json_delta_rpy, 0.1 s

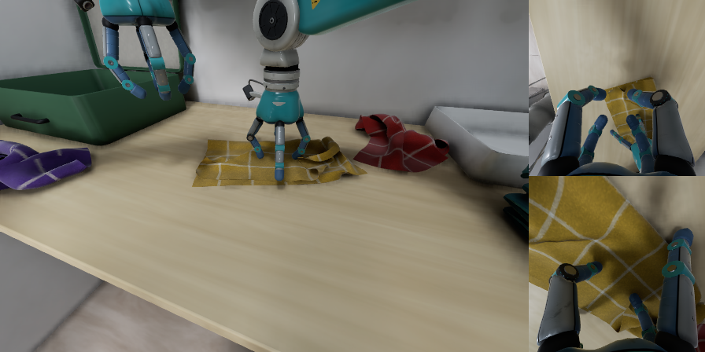R 513 -13 815, 0 0 -100, 0 -100 0, 58, tips 0 -35 123, 90 0 114, 0 36 123, -97 0 108. L 473 172 949, 0 0 -100, 84 54 0, 43, tips 0 28 123, 29 0 123, 0 -28 123, -29 0 123. Base. Head 2 36. Camera 165 3 1010, 81 3 -59, 4 -100 0

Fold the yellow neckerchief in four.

{"right": {"position": {"x": -0.1, "y": -0.3, "z": -0.8}}}
